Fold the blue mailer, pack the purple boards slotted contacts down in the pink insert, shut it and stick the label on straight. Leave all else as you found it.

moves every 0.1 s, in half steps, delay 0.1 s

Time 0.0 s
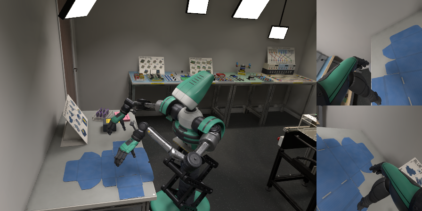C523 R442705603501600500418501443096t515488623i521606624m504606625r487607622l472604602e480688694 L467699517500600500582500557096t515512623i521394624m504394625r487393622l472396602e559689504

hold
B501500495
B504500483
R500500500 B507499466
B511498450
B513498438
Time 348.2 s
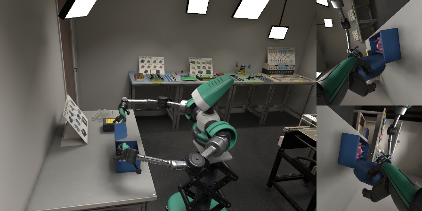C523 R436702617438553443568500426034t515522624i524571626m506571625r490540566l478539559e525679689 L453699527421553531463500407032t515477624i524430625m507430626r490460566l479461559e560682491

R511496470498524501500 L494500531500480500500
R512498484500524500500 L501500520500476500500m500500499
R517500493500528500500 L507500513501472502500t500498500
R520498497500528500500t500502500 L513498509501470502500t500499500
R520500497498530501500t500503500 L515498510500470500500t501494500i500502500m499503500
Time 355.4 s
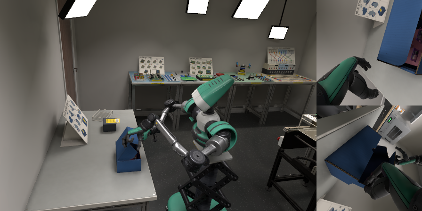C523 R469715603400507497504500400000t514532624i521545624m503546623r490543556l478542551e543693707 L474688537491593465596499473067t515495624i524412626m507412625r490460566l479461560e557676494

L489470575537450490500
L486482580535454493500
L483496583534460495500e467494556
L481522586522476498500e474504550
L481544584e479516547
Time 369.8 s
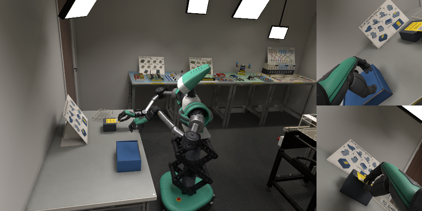C523 R434727691423562484440421487001t515536625i524552626m507553626r490540566l478539560e523689775 L475704608479598498598521508042t515482624i524425625m506425625r490460566l478461560e562681547

Rt501514495m499493496r500500497l501500497
Rr500500497l501501497
Rt501512496i499494498m499492496r500500497
Rr500500497l500500498
R498500501r500500497l500500498
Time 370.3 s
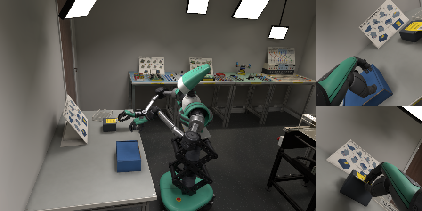C523 R434727691423561483440421487000t515538624i523552625m506553626r490540561l479540555e523689774 L475704608479598498598521508042t515482624i524425625m506425625r490460566l478461560e562681547

R499496502498502501500
R501490502499502502500t502512496r500501497l500501498
R501482502499500504500
R501472502499500504500
R504460501499500504500t501511496i499493497m500493497r500501499l500501499
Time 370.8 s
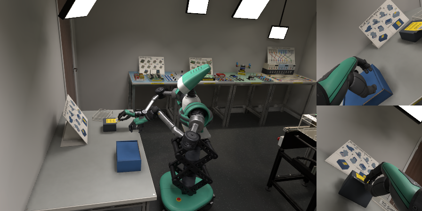C523 R434725691422560483441420488000t515539623i523552625m506552625r490541557l479540552e523689775 L475704608480598498598521508042t515482624i524425625m506425625r490460566l478461560e562681547

R509450502500500506500
R511440501500500506500
R514434498500500506500i498494498r499501499
R529424484499502511500e500478506
R549420466496506518500e488482493
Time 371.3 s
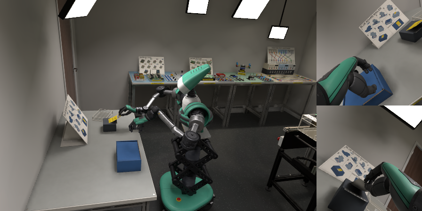C523 R436712691419556483445417488000t516540623i524551625m506551625r490542556l478541551e525686777 L475704608479598498598521508042t515482624i524425625m506425625r490460566l478461560e562681547

R571438442497508519500e474504472
R585462424497508521500e462524450
R593480413497508521500e452536430
R594486411495508522500e450540412
R594486409496508518500e451540399
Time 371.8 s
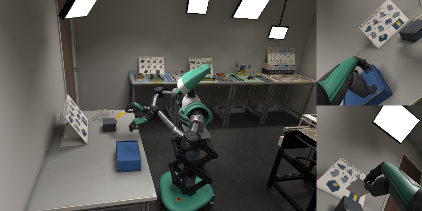C523 R453698677410541487459409493000t516540623i524551625m506551625r490542556l478541551e518687769 L475704608479598498598521508042t515482624i524425625m506425625r490460566l478461560e562681547

R589486406496508516500e465562391
R568492399e485584388
R545498395499502504500e502590390
R522504411e505560410
R508506436t499510496r500501500
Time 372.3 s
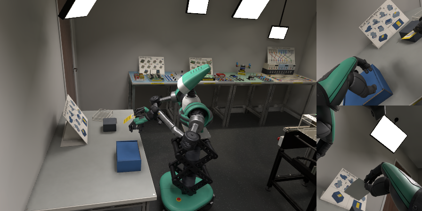C523 R472695652406531491469405497000t516540623i524551625m506551625r490542556l478541551e511704743 L475703608479598498598521508042t515482624i524425625m506425625r490460566l478461560e562681547

R501502467
hold
hold
hold
hold
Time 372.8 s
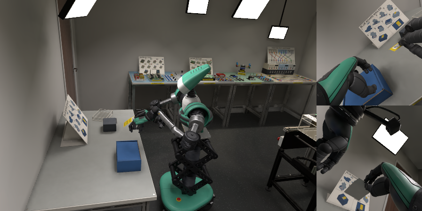C523 R473696644405531491469405497000t515540623i524551625m506551625r490543556l478541551e511707734 L475704608479598498598521508042t515482624i524425625m506425625r490460566l478461560e562681547

B501507502
B504519504
B506533507
B508544510
B509553513
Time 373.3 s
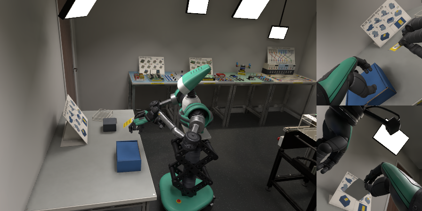C523 R473696637405531489469405497000t515540623i524551625m506551625r490543556l478541551e510707726 L475703602479598497597521509042t515482624i524425625m506425625r490460566l478461560e563681540

B510558514
B510560514
B510558514
B509553513
B508544511
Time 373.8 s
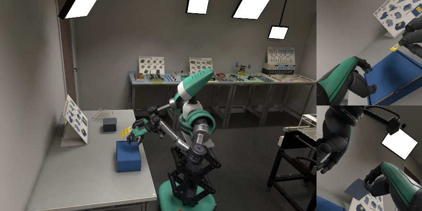C523 R472696597406531484470405495000t515540623i524551625m506551625r490543556l478541551e504707687 L476704562480598497597521514042t515482624i524425625m506425625r490460566l478461560e568681504

B506533508
B503519504
hold
hold
hold
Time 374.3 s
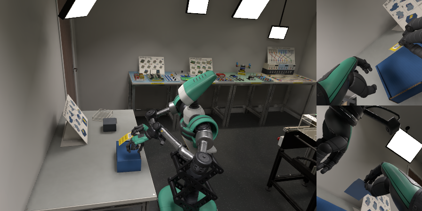C523 R473696583406531483470405494000t515540623i524551625m506551625r490543556l478541551e503707677 L477704548480598497597521516042t515482624i524425625m506425625r490460566l478461560e570681494

hold
hold
hold
hold
hold
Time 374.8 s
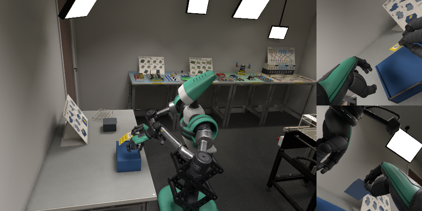C523 R473696583406531483470405494000t515540623i524551625m506551625r490543556l478541551e503707677 L477704548480598497597521516042t515482624i524425625m506425625r490460566l478461560e569681494

R501528504 L492500500496524499500
R501552504 L485502498491548498500
R501546502 L481502497489558497500
L481502499489560497500
L482502501491560496500
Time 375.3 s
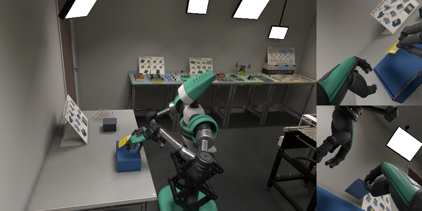C523 R473703584406531483470405494000t515540623i524551625m506551625r490543556l478541551e505710678 L475704548480598496598519490042t515482624i524425625m506425625r490460566l478461560e572680494

L482502501491560498500
L482502501489560499500
R500500500 L481502499489560497500
L482502501489560497500
L482502501489562497500
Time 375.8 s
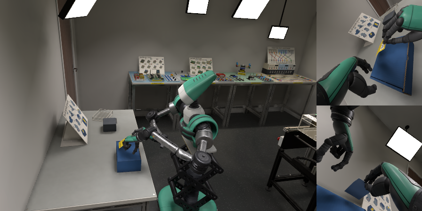C523 R473703584406531483470405494000t515540623i524551625m506551625r490543556l478541551e505710678 L470705548482598497579513440042t515482624i524425625m506425625r490460566l478461560e568681495

L482502501489562497500
L482502501489560499500
L482502501491556498500e445502525
L482502501491548498500
L486500502493530498500
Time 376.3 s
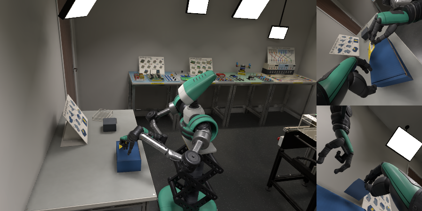C523 R473703584406531483470405494000t515540623i524551625m506551625r490543556l478541551e505710678 L465705549483598498538505408042t515482624i524425625m506425625r490460566l478461560e554684500

hold
hold
hold
L502500499
hold
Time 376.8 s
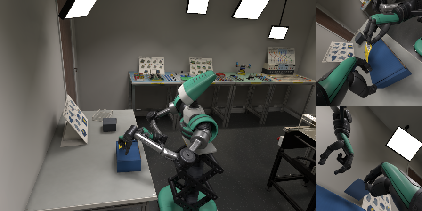C523 R473703584406531483470405494000t515540623i524551625m506551625r490543556l478541551e505710678 L464705549483599497526501403042t515482624i524425625m506425625r490460566l478461560e550684503

R500500500 L501500498
L501500496
hold
Rt498510497i498493497m500496498
hold
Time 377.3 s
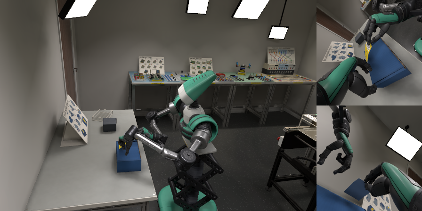C523 R473703584406531483470405494000t515540623i524551625m506551625r490543556l478541551e505711678 L464706548483599497526501403042t515482624i524425625m506425625r490460566l478461560e550684503

R501500498
R507508496502500501500
R513518494504498501500 L499500504
R511522495504498501500e501502496 L493502527
R503520497503500497500 L485504552
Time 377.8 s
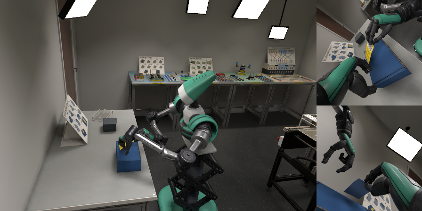C523 R474706583406531483470405492000t515540624i523550625m507551625r490543556l478541551e506711677 L464706549483599497526501404042t515482624i524425625m506425625r490460566l478461560e550684503

R502516501504500484500 L479506568
R505514503505500472500e514520505 L479508568
R505514503505500465500e522532505 L479508568
R504516501507500465500e527538501 L480510565
R502516499506500467500e529538499 L482518565
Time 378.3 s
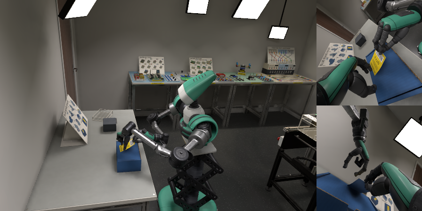C523 R475711584414549485453413489000t515540624i523550625m507551625r490543556l478541551e508715677 L458708565483599497526501403042t515482624i524425625m506425625r490460566l478461560e542685508

R500518500504500470500t500510496i499494498m499494497e530536496 L483526560
R499518502504500474500e530536494 L486536555501500502500
R501518502505500478500e531534494 L490544548
R502516499504500482500e527530493 L496542530
R502514499501500489500e521520494 L499534511
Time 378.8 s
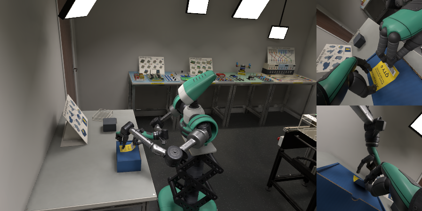C523 R476716584428568487433427485000t515539624i524550625m506551625r490543556l478541551e515724676 L454716579483599497526501403042t515482624i524425625m506425625r490460566l478461560e535688515

R502510499501500496500e512512499 L502530499
L499522498
L499516498i500499500
L501512498
L503502497
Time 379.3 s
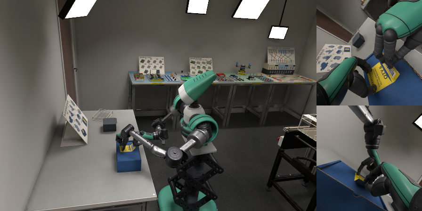C523 R476718584430571488431429485000t515539624i524550625m506551625r490543556l478541551e518727676 L454720580482598498526502404042t515482624i523426625m506425625r490460566l478461560e536691515

L508492500t500500501i501498501
L532490504i501498501
L552496509
L545512505i500501500
L519522501
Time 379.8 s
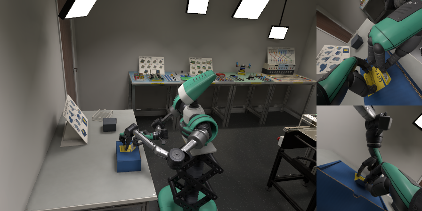C523 R476718584430571487431429485000t514539624i524550625m506551625r490543556l478541551e518727676 L461720581483598497526502403043t515482625i524424626m506425625r490460566l478461560e539691513

L502518501
R500500500 L500516500
Lt500499499
hold
Rt501509497i498496498m500496498 Lt501498499i501500500
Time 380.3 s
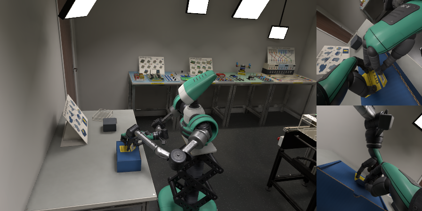C523 R476718584430571487431429485000t515539624i524550625m506551625r490543556l478541551e518727676 L462720581482598498526502404043t514483624i523425625m506425625r490460566l478461560e540692511

R500498500t500503499i499499499m500499499
R500494500t500499500i500501500m500501500 Lt501498500
R502494499t500498500i501501500m500501500
R504496499t500498500i501502500m500502500
R511496501t500498500i500503500m500503500
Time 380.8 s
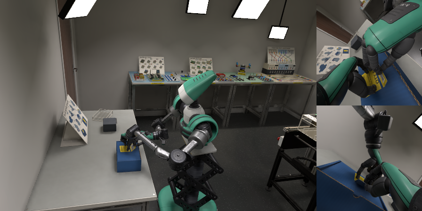C523 R477718584430571488431429485001t514536624i524551625m506552625r490543556l478541551e518727675 L462721581482598498526503404042t515482624i524425625m506425625r490460566l478461560e540692511

R518496504t500496499i500507500m500507500r500499501l500499501 Li501500500
R524492504t500495499i500508500m500508500r500498504l501498503
R528488503t500496499r500499503l501498505 Lt501498501
R534480503t500498500r500499507
R528482505t500501501r500499505
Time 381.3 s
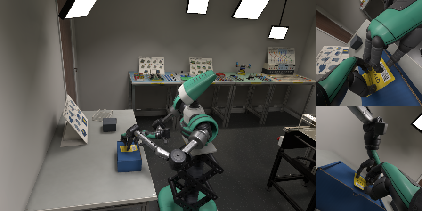C523 R482716585430570487431429485016t515529624i524560625m506561625r490541561l479539556e519728675 L463720581482598497526502404041t515481624i524425625m506425625r490460566l478461560e540692512

R516488504t500503501r500499505l500500502 Li500500501
Rr500500502l500500502 Lt501500500
Rt500502500r500500502
Rl500500502 Lt501500500
Lt501500500
Li500499500
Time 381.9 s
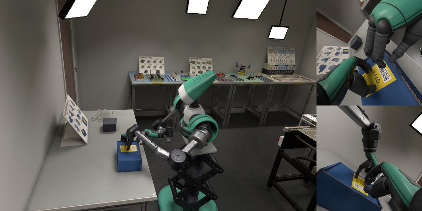C523 R484714585430571487431429485013t515532625i524560625m506561625r490540566l478539559e520728674 L463720581482598498526503403041t515481625i524425625m506425625r490460566l478461560e540692511

Lt501501500
R496502499 Li499498500
Lt502501500
hold
R498500499 Li500498501
hold
R512488507501502502500 L499508496
R535466524500508508500e516516490 L501492498t502501500e499488496
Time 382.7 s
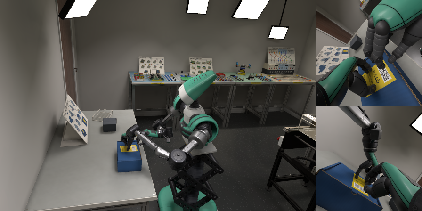C523 R484714585430571488431429485013t515532625i524560625m506561625r490540566l478539559e520728674 L463720581482598498526503403041t515481624i523425625m506425625r490460566l478461560e540692511

R539454547499516519500e523520500 L526486504
R517462572497524530500e534526526 L565488512t499500500
R497472590497528536500e547532552 L576504515i500501499
R487482599499530535500e556534564 L548520510
R480484598499530535500e543520567 L516524504
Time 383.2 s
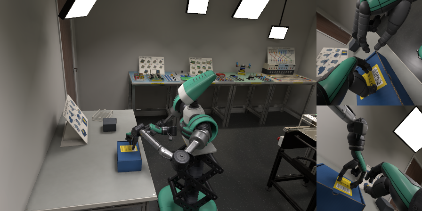C523 R489705599418557497443418495013t515532625i524560625m506561625r490540566l478539559e526733678 L473719583482598497526502404043t516482624i523424626m506425625r490460566l478461560e545690507

R476484597498530538500e537510569
R474484598498524532500e528498575 L499500498
R477480599500514516500e517482589 L499484498
R482480579 L506458484i501500501
R492488541 L518432458
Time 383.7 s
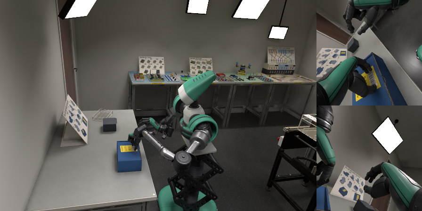C523 R483700624407535514466406506013t515532625i524560625m506561625r490540566l478539559e535734698 L475720583483598497526502404042t515482624i523424625m506425625r490460566l478461560e547690506

L526432427
R501500498 L524452403
L518472388
L512482383
L513484385
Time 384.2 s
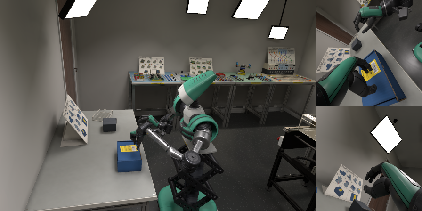C523 R482699629407534515466406506013t515532625i524560625m506561625r490540566l478539559e535732703 L480707565482598497526502404042t515482624i524424626m506425625r490460566l478461560e558684499

L513484385e555476479
L511488410
L506492453
hold
L500500500
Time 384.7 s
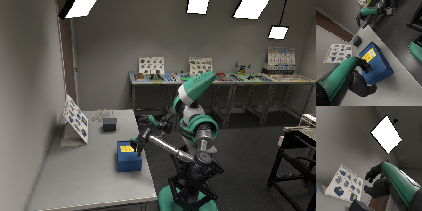C523 R482699629407534515466406506013t515532625i524560625m506561625r490540566l478539559e535733702 L483704541482598497526502403042t515482624i524424626m506425625r490460566l478461560e570680494

hold
hold
hold
R502500499
R502500501
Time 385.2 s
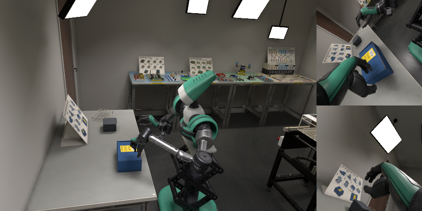C523 R482699629407534515466406506013t515532625i524560625m506561625r490540566l478539559e535733702 L483704541483598497526501403042t515482624i524424626m506425625r490460566l478461560e569680494

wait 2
L500500500
hold
R498500499 L496500499 B499500500
R493500496 L493500498 B497500499
R488498495 L490500494 B494500499
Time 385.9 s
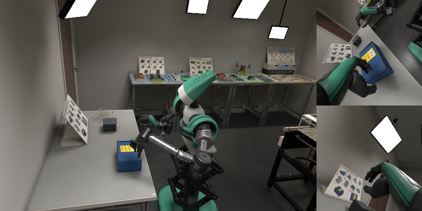C523 R482699630407534515466406506013t515532625i524560625m506561625r490540566l478539559e535733703 L482704541483598497526501403042t515482624i524424626m506425625r490460566l478461560e569680494

R486498493 L490498492500498500500 B492499498
R483498492501498502500 L485498491 B490499498
R479498489 L481498491 B488499497
R474500488500498500500 L479500489 B486498497
R474500486 L477500485500498500500 B485498497
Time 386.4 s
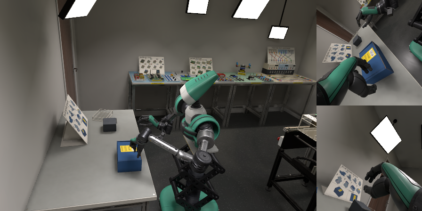C523 R482699629407534515467406505013t515532625i524560625m506561625r490540566l478539559e538732702 L482704541483598497526502404042t515482624i524424626m506425625r490460566l478461560e569681496

R472498487500498500500 L476498488 B484498497
R470498487e483490492 L474498486 B484498496
R469500485500498500500 L474500486 B484498496
R470500487 L474500486500498500500 B484499496
R469500485 L474502486 B484498496
